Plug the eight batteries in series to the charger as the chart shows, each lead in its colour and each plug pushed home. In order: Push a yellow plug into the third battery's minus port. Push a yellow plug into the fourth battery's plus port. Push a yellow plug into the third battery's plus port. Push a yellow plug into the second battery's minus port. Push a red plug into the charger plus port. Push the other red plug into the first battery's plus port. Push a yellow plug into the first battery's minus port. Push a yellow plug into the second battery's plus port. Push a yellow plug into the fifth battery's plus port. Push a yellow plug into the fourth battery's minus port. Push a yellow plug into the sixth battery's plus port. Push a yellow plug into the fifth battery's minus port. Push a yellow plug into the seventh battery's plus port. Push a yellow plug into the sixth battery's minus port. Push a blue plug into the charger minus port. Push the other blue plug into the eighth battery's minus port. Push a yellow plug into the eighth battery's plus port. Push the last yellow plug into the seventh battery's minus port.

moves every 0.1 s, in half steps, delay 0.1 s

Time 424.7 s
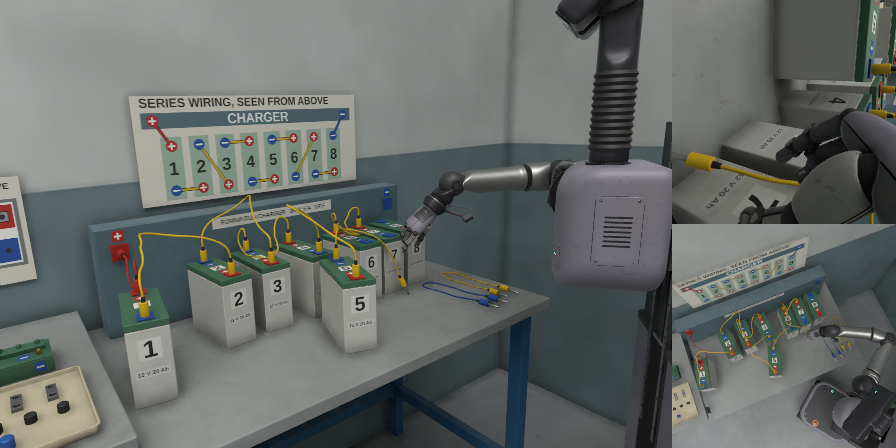C512 R549587564480585549425519436028t513511605i513567606m505537562r492534555e648539563

R483592523516500475500
R480566524509500488500
R486536517
hold
hold
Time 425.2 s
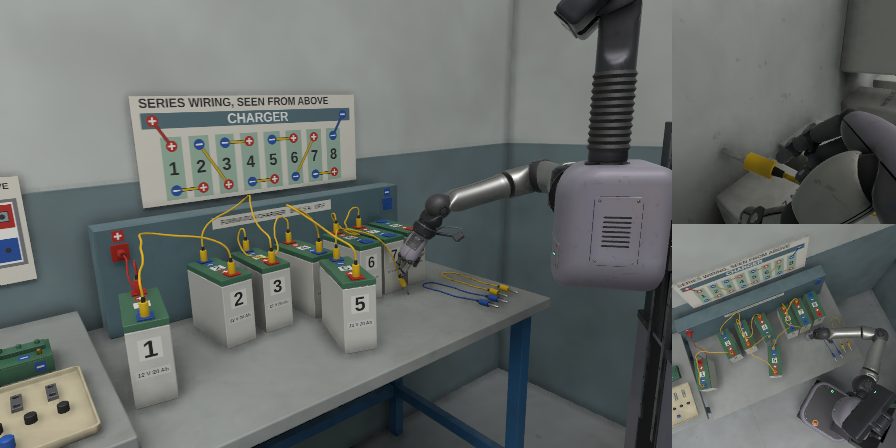C512 R547602568493582557429536439028t513511605i513567606m505537562r492534555e637539566

hold
R500500498
hold
R497502497t500505500i500496500
R485512493496500501500t500506500i500495500
R472524487494502501500i500495500
R470530489493502503500t500501500i500498500
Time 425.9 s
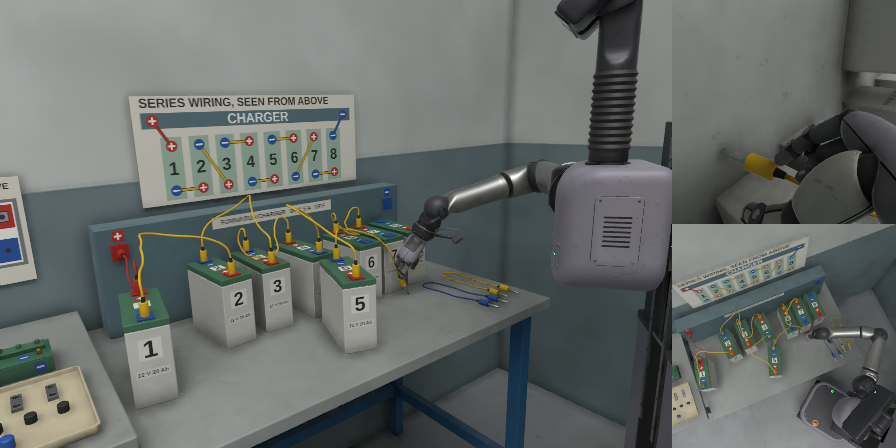C512 R546604568492582556429535439022t513516605i513563606m505537562r492534555e635539567

R476532497t500505499i500494499r500500499
R487526503496500501500t500502500i500497500r501500500
R492518506t500503499i500495499r500500499
R497510503t500499500i499500500r500500501
Rt499500500
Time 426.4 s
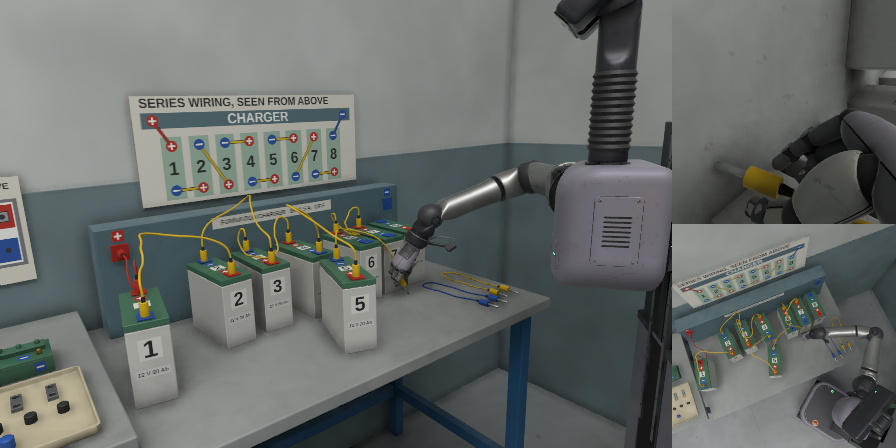C512 R542609568492584553428532438016t513519604i513558605m505537562r492534555e630540567

hold
Ri500501500
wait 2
R498498500t501505500i500495500
R498498502
hold
Rt500504500i500495500
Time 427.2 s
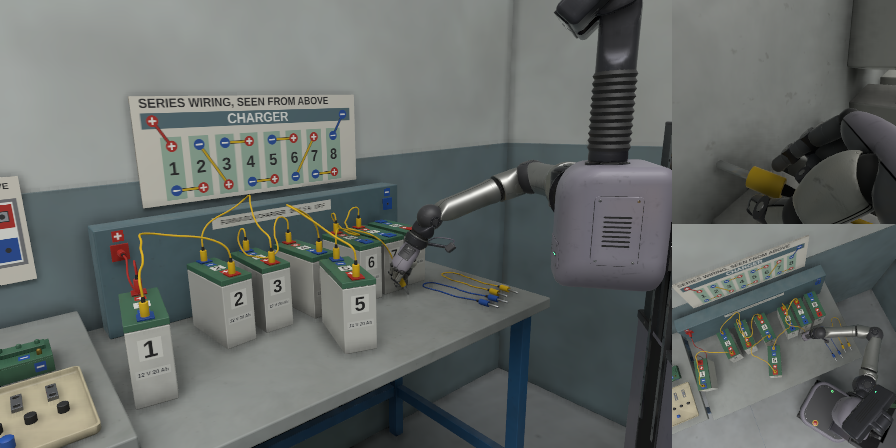C512 R542610568492584553428532438012t513522604i513557605m505537562r492534556e630540567

Rt500503500i500495500
Rt500503500
Rt500504500i501495500
Rt500502499i501496499r500500499
Rt501509497i502490496m500500499r500500498
